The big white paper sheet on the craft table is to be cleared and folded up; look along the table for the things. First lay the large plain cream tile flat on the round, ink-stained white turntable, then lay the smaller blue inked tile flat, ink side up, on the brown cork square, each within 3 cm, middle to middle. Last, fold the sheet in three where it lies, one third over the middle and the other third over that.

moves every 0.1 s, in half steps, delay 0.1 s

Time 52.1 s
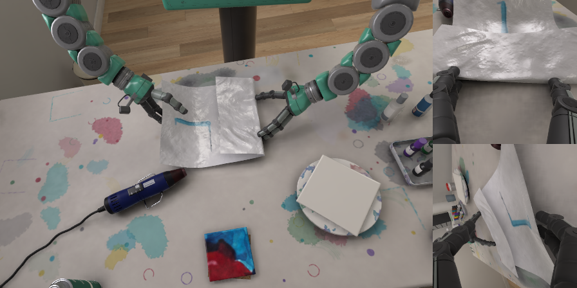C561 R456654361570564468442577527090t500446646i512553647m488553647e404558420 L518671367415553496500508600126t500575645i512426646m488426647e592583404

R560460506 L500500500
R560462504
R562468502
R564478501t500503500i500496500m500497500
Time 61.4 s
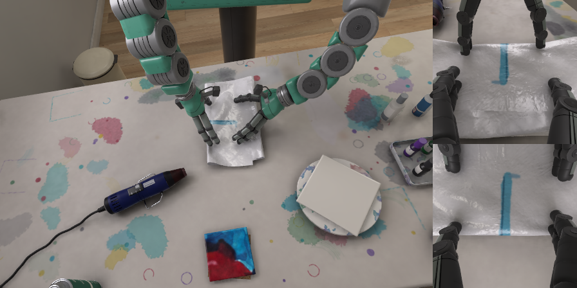C561 R479672366531595500509497400126t500425645i512574647m488575646e452556404 L501672366418557499503506600126t500575645i512426646m488425646e577582401

Lt500496502
hold
R506492501m500499500
R514470504
R523458525500500500500 Lm500502501
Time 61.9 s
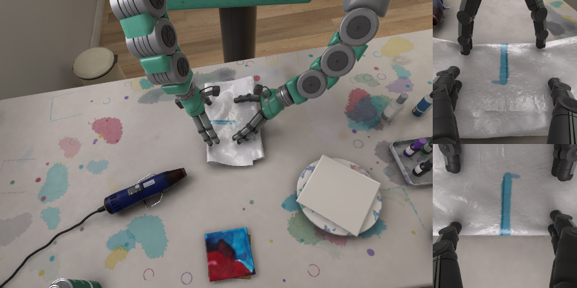C561 R479672366531595500509497400126t500425645i512574647m488574647e452555404 L501672366418557499503506600126t500575645i512426646m488426646e577582401

R527460554
R526478574500498500500 Lt500496502
R520494577
R502516559502498498500
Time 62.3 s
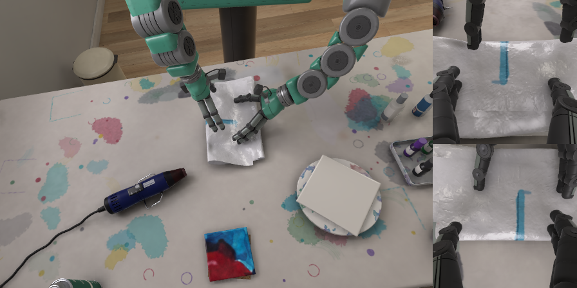C561 R484665375531595499509496401126t500425645i512574647m488573647e455547412 L501672366418557499502506600126t500575645i512426646m488426647e577582401

R482536528
R467536508
R460522501 Lm500503501
R466512497
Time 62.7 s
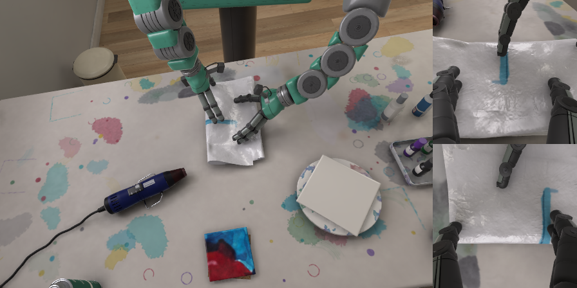C561 R482670383532595500510497401126t500425645i512574647m488573647e451549414 L501672366418557499503506600126t500575646i512426646m488426647e577582401

R480512497
R492512499
R498512500
R500510500
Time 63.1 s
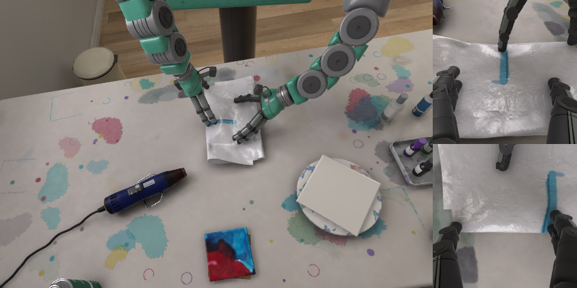C561 R477672383532595500510497401126t500425645i512574647m488574647e447551413 L501672366418557499503506600126t500575646i512426646m488426647e577582401

R500508500t500499500
R506492499m500501500
R512474498
R521462477
